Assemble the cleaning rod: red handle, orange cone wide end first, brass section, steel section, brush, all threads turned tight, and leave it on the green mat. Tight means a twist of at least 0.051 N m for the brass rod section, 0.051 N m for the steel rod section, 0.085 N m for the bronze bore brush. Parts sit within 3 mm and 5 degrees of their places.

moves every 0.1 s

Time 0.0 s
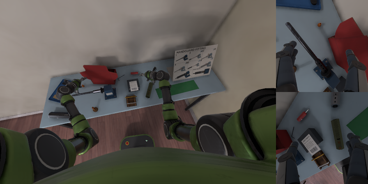C562 R521690383488592537588527462126t500425646i512574647m488574647e552653270 L377690366482586547545465582126t500575645i512426647m488426647e431652255

R501499499t500501500i500499500m500499500 L501499499t500499500i500501500m500501500
Rt500509500i500491500m500491500 L500499497t500491500i500509500m500509500
Rt500512500i500488500m500488500 L499500494499498499500t500488500i500512500m500512500
Rt500511499i500489499m500489499 L496502488497496497500t500489500i500511500m500511500
Rt500510499i500490499m500490499 L494504481495494496500t500489500i500511500m500511500
Rt500511500i500489500m500489500 L491505472493492494500t500489500i500511500m500511500
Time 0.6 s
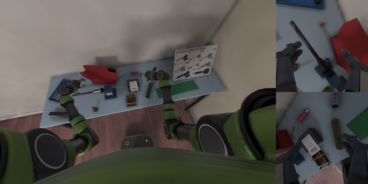C562 R521690382488592537588527462102t500440645i512559647m488559647e552653270 L376691362483588544541466585103t500561646i512441647m488441647e431653254

Rt500512500i500488500m500488500 L489507464492490493500t500489500i500511500m500511500
Rt500512500i500488500m500488500 L487508459490488491500t500489500i500511500m500511500
Rt500512500i500488500m500488500 L485508457490487491500t500489500i500511500m500511500
Rt500512500i500488500m500488500 L485509455489487490500t500489500i500511500m500511500
Rt500512500i500488500m500488500 L485509454489487490500t500489500i500511500m500511500
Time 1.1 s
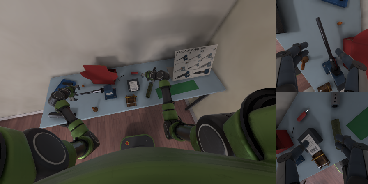C562 R521690383488592537588527462066t500458646i512541647m488541647e552653270 L370695345488595529522474594069t500543646i512458647m488458647e433654250

Rt500512500i500488500m500488500 L486509455488487491500t500489500i500512500m500512500
Rt500501500i500499500m500499500 L486508456489487491500t500488500i500512500m500512500
Rt500510498i500492499m500492499 L488507460490488492500t500498499i500501499m500501499
Rt500505500i500496500m500496500 L489506465491490493500t500489497i500508498m500508498
Ri500495500m500495500 L492505473493492495500t500495500i500505500m500505500
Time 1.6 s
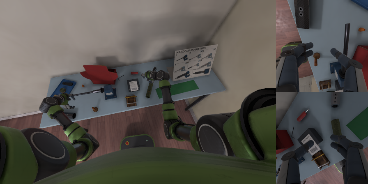C562 R521690383488592537588527462044t500470645i512530646m488530646e552653270 L365698329497599514503486599046t500532645i512469646m488469646e432654248

Rt500508499i500493499m500493499 L495503481495494496500i500504501m500504501
Rt500520493i500484496m500484496 L497501488t500496500i500503500m500503500
Rt500499500i500500501m500500501 Lt500483494i500513496m500513496
Lt500501500i500501500m500501500
Ri500508502m500508502
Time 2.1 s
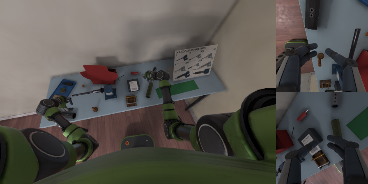C562 R521690383488592537588527462030t500477644i512523646m488523646e552653270 L363700322501600508496492600020t500517643i512480645m488480645e432654247

Lt500509503
hold
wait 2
R501499498 L501499499
L502498499
hold
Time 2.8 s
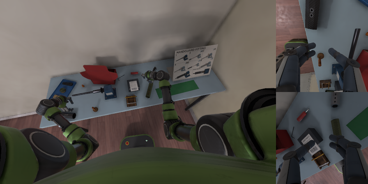C562 R521690382488592537588527462038t500473645i512527647m488527647e552653270 L363699322501600508496492600034t500526646i512475647m488475647e432654247

hold
hold
hold
B505500500
B514501500
B523502500
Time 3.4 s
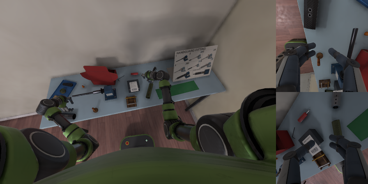C562 R521690385488592537588527462038t500473645i512527647m488527647e552653272 L363699324500600508496492600034t500526646i512475647m488475647e431654250

L500502503499500500500 B531503500
B538503500
B544504500
B549504499
B552504499
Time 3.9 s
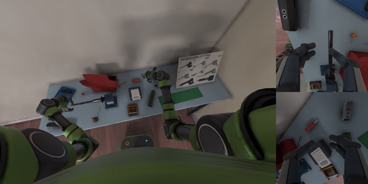C562 R524693383487592537589527463038t500473645i512527647m488527647e556656271 L367702321501600507495493600034t500526646i512475647m488475647e436657247

B554504500
B554505500
B553505500
B550504500
B546504500
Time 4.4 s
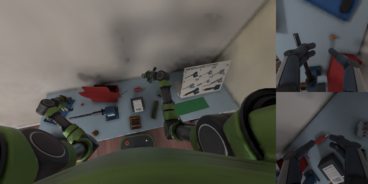C561 R526690385488592536588527462038t500473645i512527647m488527647e558653270 L368700324501600507496493600034t500526646i512475647m488475647e437654247

B541503499
L501498497 B535503499
B527502500
B518502500
B509501500
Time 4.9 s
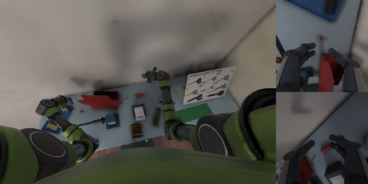C562 R519691382488592536588527461038t500473645i512527647m488527647e549654268 L361700323501600507497493600034t500526646i512475647m488475647e429655247

hold
hold
hold
hold
hold
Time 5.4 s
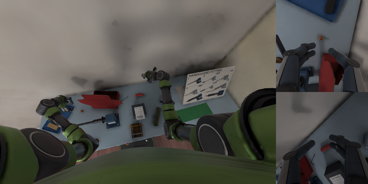C561 R520693389487592537589527462038t500473645i512527647m488527647e552657277 L362702327501600507495493600034t500526646i512475647m488475647e431657254

R500502501500499499500 L500501501
R499502498500497498500 L501501500
R499503495500493497500 L501502498
R498504493501490495500 L502503498500499500500
R497507492501486493500 L502505499
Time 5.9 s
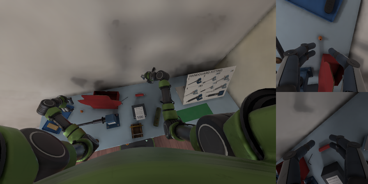C562 R518692382489593536592523469038t500473645i512527647m488527647e549654270 L361701324501600507496493600034t500526646i512475647m488475647e429655249

R495510492501483491500 L502507501499499500500
R494511492501481491500 L502508501
R494511492501479491500 L501509501499499500500
R494512492501479491500 L501509501
R494512491501479491500 L501509500499499500500
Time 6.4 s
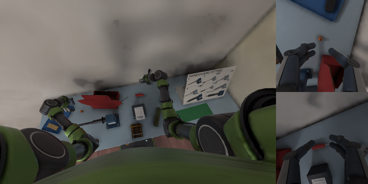C562 R516697379491593535599511494038t500473645i512527647m488527647e548653273 L361705324501600506495494600034t500526646i512475647m488475647e428655249

R494511491501479491500 L501508500
R494511491501478491500 L501508500499499500500
R495511492501478491500 L500508500
R495513492501478491500 L500508500499499500500
R495512492501479491500 L500508500
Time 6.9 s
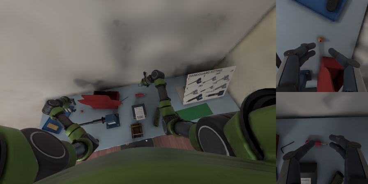C562 R512703376493594534595496530038t500473645i512527647m488527647e547653276 L361709325501600504494496600034t500526646i512475647m488475647e428654250

R494512492501479491500 L500508500500499500500
R494511493501478492500 L500508500500499500500
R495512493501478492500 L501508500499499500500
R495512492501478492500 L501508500499499500500
R495512492501478492500 L500508500
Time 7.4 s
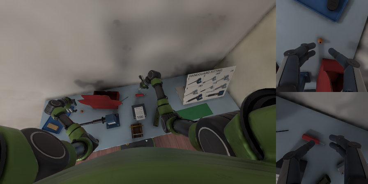C562 R510709373494594534579484559038t500473645i512527647m488527647e545652279 L361713325501600503492497600034t500526646i512475647m488475647e428654250

R494512493501478492500 L500509499499499500500
R494512493501478492500 L501509499
R495512493501479492500 L502509500499499500500
R495511493501479492500 L502508500
R495511493501478492500 L502507500499499501500
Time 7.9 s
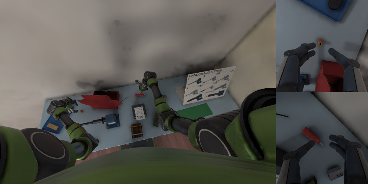C562 R507714370495594533554475580038t500473645i512527647m488527647e543651282 L361717326501600502491498600034t500526646i512475647m488475647e427654251

R496511493501478492500 L502508500
R496512493500478492500 L503508500
R496511493500478492500 L503507500500499500500
R496511494501478492500 L503507500
R496510494501479491500 L503507500499499500500
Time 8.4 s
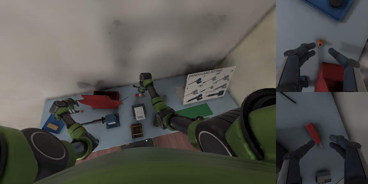C562 R505719368495594532521469593038t500473645i512527647m488527647e540649284 L362721326501600501490499599034t500526646i512475647m488475647e427654251

R497510494500480492500 L504506500
R497509494500481492500 L504505500499499501500
R498508495500483493500 L503505500
R498505495500486495500 L503504500
R499503496500491497500
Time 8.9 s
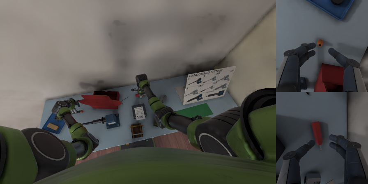C562 R504723366497595531495468595038t500473645i512527647m488527647e537648286 L363724326500600500489500599034t500526646i512475647m488475647e428654251

R500502497500494498500
hold
R501500499
hold
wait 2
R501503499 L501503498
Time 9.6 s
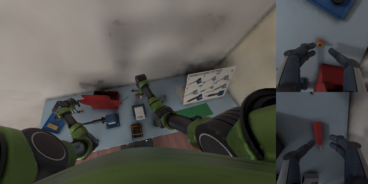C562 R503723365497595531490469594038t500473645i512527647m488527647e536648286 L363724326500600500489500599034t500526646i512475647m488475647e428654251

R502506499 L502507498
R502512499 L502513497500499500500
R502516500 L501517498
R501520501 L501521498
R501521502 L501522498
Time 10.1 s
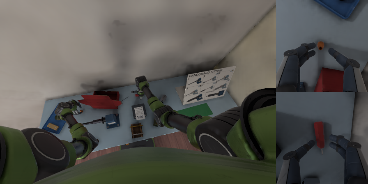C562 R504730366497595531490469594038t500473645i512527647m488527647e536647288 L363731326500600500488500599034t500526646i512475647m488475647e427654252

R501520502 L501520498
R501517501t500503501i500495500m500495500 L501516499t500496500i500504500m500504500
R501512500t500511501i500488500m500488500 L501511499t500495500i500505500m500505500
R501507501t500512500i500488500m500488500 L501507499t500495500i500505500m500505500
R501504500t500504499i500496499m500496499 L501503499t500495500i500505500m500505500
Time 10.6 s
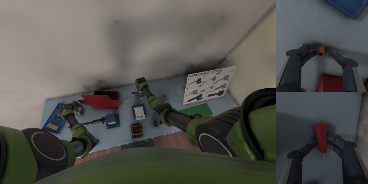C562 R504735367497595531490469594022t500480646i512520648m488520648e535646291 L363737326500600500488500599024t500521645i512480647m488480647e426654253

Rt500513494i500489495m500489495 Lt500495500i500505500m500505500
Rt500524488i500480491m500480491 Lt500492497i500506498m500506498
Rt500529484i500475489m500475489 Lt500482492i500513495m500513495
Rt500528485 Lt500483493i500513495m500513495
Rt500526486i500475489m500475489 Lt500483493i500514495m500514495
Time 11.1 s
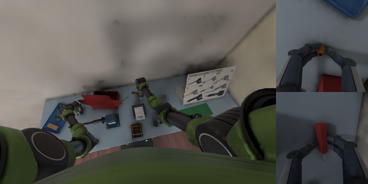C562 R504736367497595531490468594019t500483643i512519646m488519646e534645292 L363737326500600500488500599014t500515644i512484646m488484646e426654253

Rt500526487 Lt500482492i500516494m500515494
hold
Li500515494
Lt500483493
R501500498 L501498499
R501497497 L501495499
R501491497 L501489500
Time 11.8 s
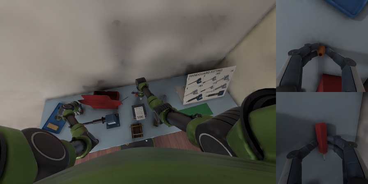C562 R504736366497595531490469594019t500483643i512519646m488519646e535646291 L363736325500600500488500599013t500515644i512485646m488485646e426654253

R501483496 L501482500
R501476496500502500500 L499474501
R500473496499504501500 L497467504501501501500
R499473497498507502500 L493461508t500486494i500513495m500513495
R498475499496510503500 L489457514502502502500
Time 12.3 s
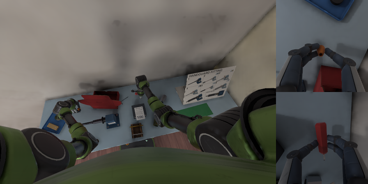C562 R503726365497595530496470595019t500483643i512519646m488519646e536648288 L361724328499600501489499599012t500514644i512485645m488485645e427654252

R496480500495514505500 L486455519502502503500t500487495i500512496m500512496
R495485502493517505500 L485454524502503504500
R494488502492519506500 L487454527502504504500
R493489501491520506500 L492454529502505505500t500488495i500511496m500511496
R493489499490520506500 L498455530502506505500t500489496i500510496m500510496
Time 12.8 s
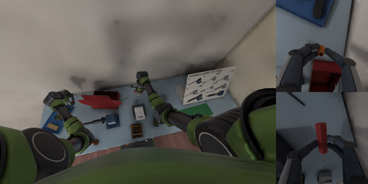C562 R501720366496598520523481596019t500483643i512519646m488519646e536646291 L356705339493600504494496600012t500515644i512485646m488485646e423652257

R492488498489520506500 L506457531502507506500t500490496
R492489497488519506500t500525488i500474489m500474489 L514460531502508506500i500509497m500509497
R492489496487519506500 L522462531502509506500
R491488496487518506500 L531465530501510506500t500491497m500508497
R491488494486518505500 L539467529501511507500
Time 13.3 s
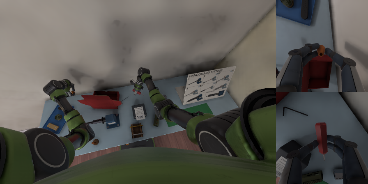C562 R496715364491600503550502587019t500483643i512519646m488519646e536643296 L363688352485599508508494599013t500515644i512485646m488485646e422651263

R490487494486518505500 L545469527501512508500i500508497
R490488493485517505500 L551472525501513508500
R490487492485517506500 L556474521501513507500t500492497i500507497m500507497
R490486493484516506500 L559476517501513507500
R491485493484516506500 L560477513502513507500m500506498
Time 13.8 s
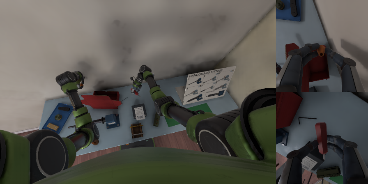C562 R491710361482597484569524568019t500483643i512519646m488519646e537641300 L386677362475596513527494596013t500515644i512485646m488485645e429652264

R491485493483515505500 L560477510502513507500m500507498
R491484494483515505500 L559478505502512507500t500491496i500508497
R491483495483515505500 L557479502502512507500
R492483496483515505500 L555479498502511507500
R493482496482514505500 L553480495501511507500t500491497m500509497
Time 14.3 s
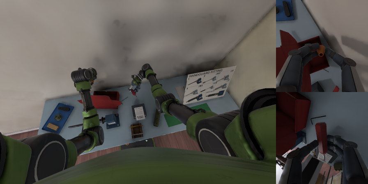C562 R487703359469589465579544542019t500483643i512519646m488519646e537639304 L410668364468592521545496589013t500515644i512485646m488485646e436653260

R493481497482514505500 L550479493502510506500t500489496i500509496
R492481497482513505500 L548480491502510506500i500510496m500510496
R492481498482513505500 L546481490502509505500i500509497m500509497
R492480499481513506500t500524489i500473488m500473488 L545481489502509505500
R493480499481513506500 L544482488502509504500
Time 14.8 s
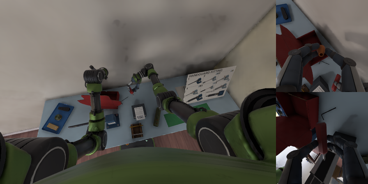C562 R483695358454574450581558512019t500483644i512519646m488519646e539637307 L430659361463588529557498582013t500515644i512485646m488485646e440654256

R493479499481512505500 L545482487501509504500
R492480498480511505500 L545483486501510504500
R492479499480510505500 L547484485501510504500t500491497
R492480499480510506500 L548486483502511503500m500508497
R492479499480509506500 L549487482502511502500i500508497
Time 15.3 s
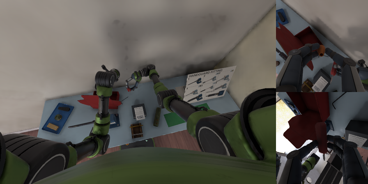C562 R479686358440553439575563481019t500483644i512519646m488519646e540635309 L450652355463585536569500572013t500516644i512486646m488486646e444655254

R492479499479509506500 L550488480501512502500
R491479499479508506500 L551489478501513502500t500491497m500507497
R492480500479507506500 L551490477501513502500i500507497
R492481500480506506500 L548492477501513502500t500492497i500507498
R493483500482506505500 L542496480501511502500m500506498
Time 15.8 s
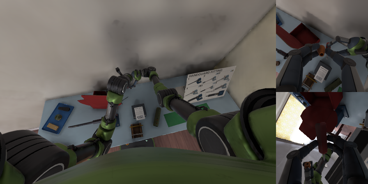C562 R475678358431529434567560456019t500483644i512519646m488519646e540634310 L470648347467584544580501560013t500516645i512486645m488486645e446655250

R494486500485505504500 L533501484501510501500
R496489499489503503500 L523505490500507501500
R498492499493502502500 L513508496500505500500
R499495499 L505509500
L500508502
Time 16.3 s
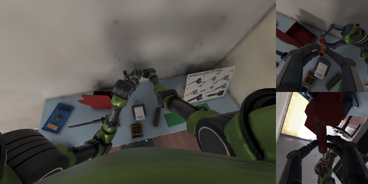C562 R473673359426515434562554443019t500483644i512519646m488519646e539635310 L480651344470583547586502551013t500516644i512485646m488486646e446655248

L499505502t500493498i500506498
hold
hold
R500499498 Lm500505498
Lt500493498i500505498
Lt500494498
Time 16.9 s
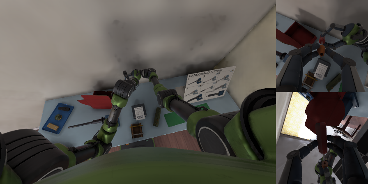C562 R473673359426515434562554443019t500483644i512519646m488519646e540635309 L479652345470583547586502551013t500516645i512485646m488486646e446655248

Lm500504499
Lt500495498i500504499
hold
hold
hold
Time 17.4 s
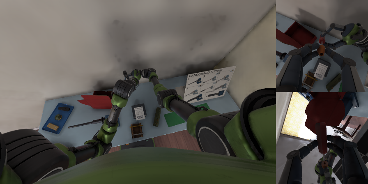C562 R473673359426515434562554443019t500483644i512519646m488519646e540635309 L479652345470583547586502551014t500516645i512485646m488485646e446655248

hold
R499498497 L499499497
hold
hold
R500499498
hold
L500500499
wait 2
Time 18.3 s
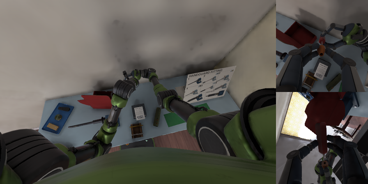C562 R473673359426515434562554443019t500483644i512519646m488519646e540635309 L479652344471583547586502551014t500516645i512485646m488485646e446655247

L499501499501501500500
Rt500524490i500473487m500473487 L498502500502502499500
L497504501503502498500
L497505502504502497500
L497506503504502497500
